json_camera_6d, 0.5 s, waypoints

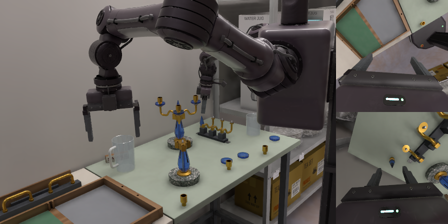R 182 -15 1772, -8 94 32, -12 31 -94, 60. L -140 57 899, 6 95 30, 99 -9 10, 110. Base. Camera 638, -6 -95 -30
{"right": {"position": [0.182, -0.015, 1.772], "rotation": [0.989, 0.117, -0.086, -0.118, 0.309, -0.944], "gripper": 0.060}, "left": {"position": [-0.140, 0.057, 0.899], "rotation": [-0.118, -0.295, 0.948, 0.991, -0.090, 0.095], "gripper": 0.110}, "base": [0.000, 0.000, 0.000]}

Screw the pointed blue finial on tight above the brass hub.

{"right": {"position": [0.175, 0.022, 1.784], "rotation": [0.989, 0.117, -0.085, -0.118, 0.309, -0.944], "gripper": 0.046}, "left": {"position": [-0.141, 0.057, 0.899], "rotation": [-0.118, -0.295, 0.948, 0.991, -0.090, 0.095], "gripper": 0.110}, "base": [0.000, 0.000, 0.000]}
